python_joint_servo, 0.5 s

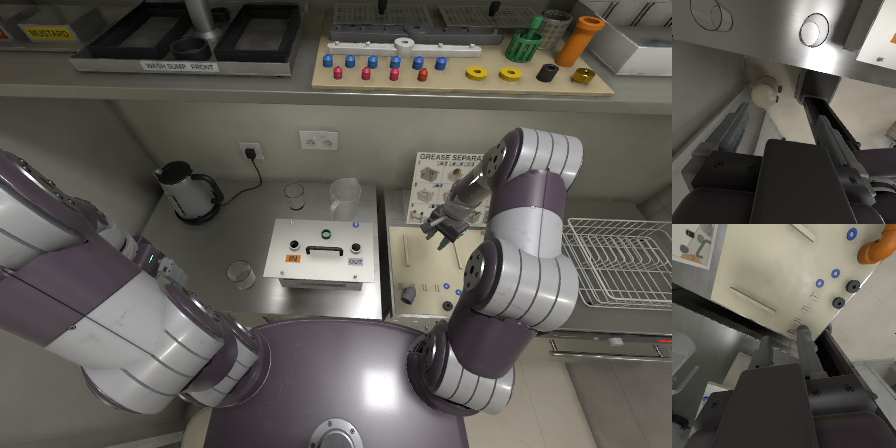R joints 17 30 31 93 1 27 33, 429 -298 200, 0 1 -100, -78 -63 0, 36. L joints 54 -5 20 125 1 40 -54, 219 399 358, 1 0 -100, 0 -100 0, 94. Torso joints 940. Base. Camera 13 2 904, 55 2 -83, 3 -100 0
right.servo_j([0.292, 0.516, 0.535, 1.627, 0.015, 0.469, 0.581])
right.gripper.move(0.036)
left.servo_j([0.934, -0.084, 0.349, 2.176, 0.012, 0.699, -0.943])
left.gripper.move(0.094)
torso.move(0.940)
base.move(0.000, 0.000, 0.000)

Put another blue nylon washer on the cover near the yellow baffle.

right.servo_j([0.387, 0.544, 0.543, 1.609, -0.001, 0.450, 0.890])
